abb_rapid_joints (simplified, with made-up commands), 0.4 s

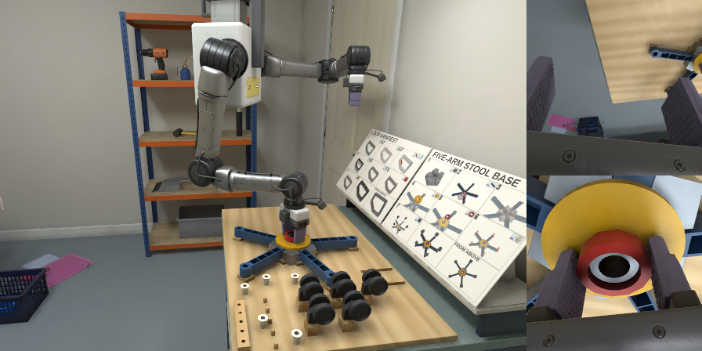R joints -16 -6 10 110 -2 -93 126, 288 -268 905, 0 0 -100, 68 -74 0, 55. L joints 84 36 -77 112 89 -100 75, 470 130 1312, 0 0 -100, 0 -100 0, 94. Torso joints 598. Base. Camera 383 -1243 1406, -19 94 -29, 98 20 1
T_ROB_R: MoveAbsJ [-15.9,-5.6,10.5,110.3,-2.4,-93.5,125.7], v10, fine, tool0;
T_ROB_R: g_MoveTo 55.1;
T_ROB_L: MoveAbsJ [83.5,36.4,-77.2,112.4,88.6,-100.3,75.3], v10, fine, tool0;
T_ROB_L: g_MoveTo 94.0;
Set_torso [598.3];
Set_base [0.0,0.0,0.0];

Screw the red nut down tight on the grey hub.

T_ROB_R: MoveAbsJ [-15.9,-5.7,10.5,110.3,-2.5,-93.5,125.8], v10, fine, tool0;
T_ROB_R: g_MoveTo 66.1;
Set_base [0.1,0.0,0.0];
